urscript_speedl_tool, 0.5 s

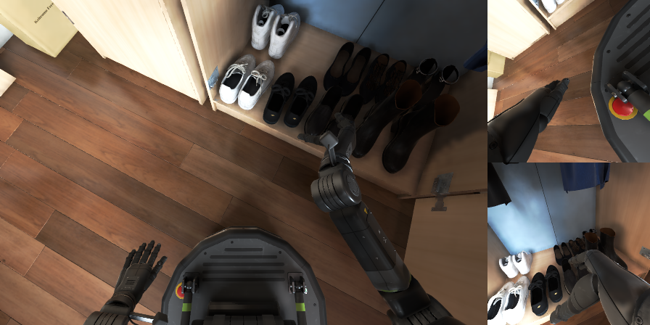R 209 532 227, -30 69 66, 89 -5 46, 96, tips 15 -12 123, 21 104 125, 4 106 125, -12 106 122, -27 101 104. L -285 702 -198, -12 94 -33, -1 -34 -94, 30, tips 55 -104 75, 27 -144 97, 5 -154 102, -18 -145 97, -40 -123 85. Base. Head 0 46. Camera 871, 0 97 23, 100 0 0

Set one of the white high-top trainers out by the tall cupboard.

speedl(in_tool([-0.072, 0.146, 0.060, -0.26, -0.12, 0.63]), a=5) # right
rq_move(0) # right
set_thumb([0.000, 0.000, 0.000]) # right
set_index([0.000, 0.000, 0.000]) # right
set_middle([0.000, 0.000, 0.000]) # right
set_ring([0.000, 0.000, 0.000]) # right
set_little([0.000, 0.000, 0.000]) # right
speedl(in_tool([0.000, 0.000, 0.000, 0.00, 0.00, 0.00]), a=5) # left
rq_move(175) # left
set_thumb([0.000, 0.000, 0.000]) # left
set_index([0.000, 0.000, 0.000]) # left
set_middle([0.000, 0.000, 0.000]) # left
set_ring([0.000, 0.000, 0.000]) # left
set_little([0.000, 0.000, 0.000]) # left
set_base([0.000, 0.000, 0.000])
set_head([0.00, 0.00])
